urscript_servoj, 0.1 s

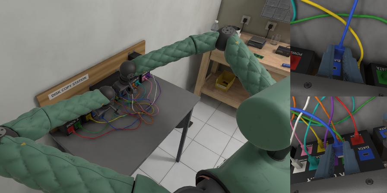R joints 107 19 -109 100 -94 64 -118, 803 108 137, 32 12 -94, -35 94 0, 16. L joints 106 47 -117 113 -108 70 -89, 780 241 46, 32 12 -94, -37 93 0, 16. Torso joints 588. Camera -11 442 875, 64 -40 -65, -50 -86 3
servoj([1.8755, 0.3249, -1.9003, 1.7368, -1.6420, 1.1206, -2.0582]) # right
rq_move(219) # right
servoj([1.8430, 0.8253, -2.0483, 1.9736, -1.8813, 1.2288, -1.5493]) # left
rq_move(219) # left
set_torso([0.588])

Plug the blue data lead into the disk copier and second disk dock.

servoj([1.8756, 0.3233, -1.9000, 1.7355, -1.6433, 1.1204, -2.0555]) # right
rq_move(255) # right
servoj([1.8426, 0.8236, -2.0497, 1.9738, -1.8855, 1.2301, -1.5488]) # left
rq_move(255) # left
